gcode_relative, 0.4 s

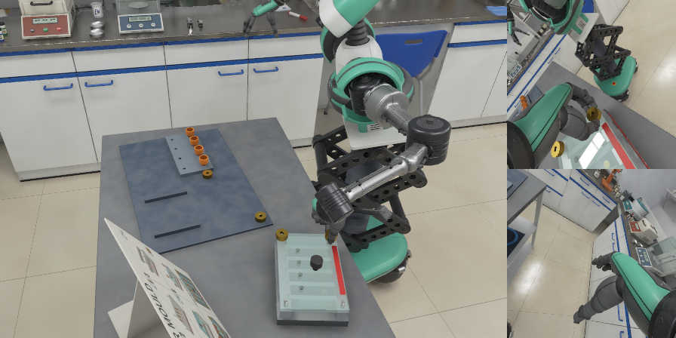R 390 -309 206, 0 0 -100, 100 0 0, 96, tips 15 -12 123, 21 106 124, 4 106 125, -13 107 122, -28 104 102. L 206 620 71, 0 0 -100, 17 98 0, 19, tips 15 -31 123, 23 -66 125, 5 -64 124, -9 -41 57, -19 -36 58. Base. Camera 397 1369 844, 0 -79 -61, -100 -2 3

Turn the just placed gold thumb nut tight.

T2 G91 G1 X0.5 Y0.2 Z0.0 A0.0 B-0.1 C-23.4 S4.3
